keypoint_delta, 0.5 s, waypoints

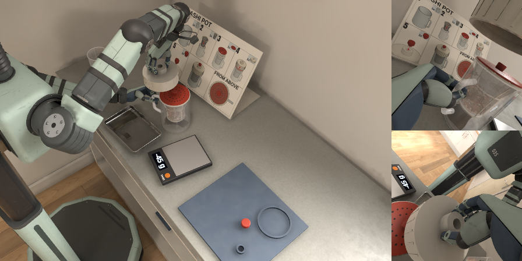R -121 860 964, 0 100 0, -80 0 -61, 35, tips 12 16 104, 18 62 105, 3 64 106, -11 57 102. L -154 1027 967, 83 17 -53, -53 0 -85, 0, tips 13 -37 103, 18 -42 105, 5 -38 102, -11 -45 101. Base. Camera 1130, 0 78 62, 100 0 0

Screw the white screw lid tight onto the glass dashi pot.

R522538483512498480535502497t504546476i499471489m501482494r501496499 L499500500501500500501500500t507463474i497529481m499506496r501507497 B500500500
